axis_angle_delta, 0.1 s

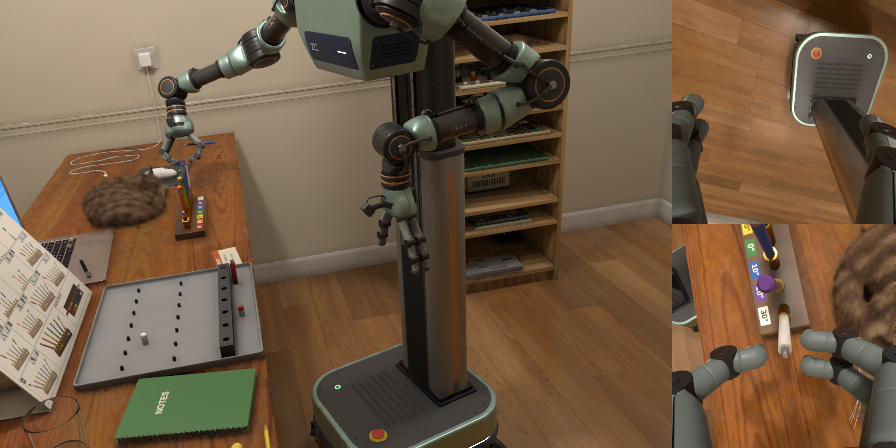R 365 -593 871, 13 47 -87, 90 -42 -9, 25, tips 0 -22 130, 12 20 131, -12 20 131. L 130 259 841, 0 0 -100, 0 -100 0, 126, tips 0 75 145, 12 -74 147, -12 -74 147. Base. Camera 728 1272 1429, -38 -83 -40, -89 45 -9

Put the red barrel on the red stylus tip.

right position: 0.5 0.5 2.8; rotation: -0.56 0.83 0.01 2.8; gripper: 2.5; thumb: 0.0 0.0 0.1; index: 0.0 0.0 0.0; middle: 0.0 0.1 0.0
left position: 0.0 0.0 0.0
